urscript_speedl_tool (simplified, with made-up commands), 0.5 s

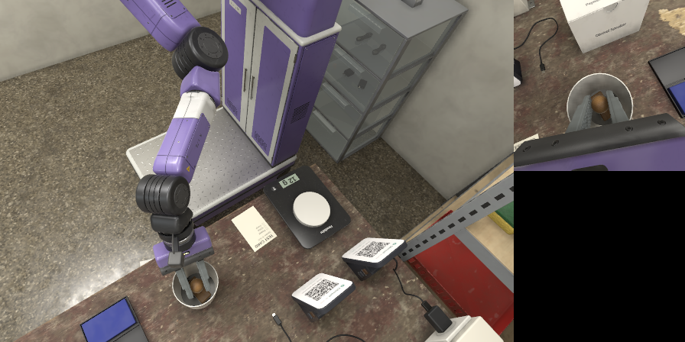R -70 758 144, 21 86 -46, -90 0 -43, 29. Camera 823, 7 85 52, 100 -8 0

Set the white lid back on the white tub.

speedl(in_tool([0.005, 0.000, -0.010, 0.00, 0.00, 0.00]), a=5)
rq_move(153)
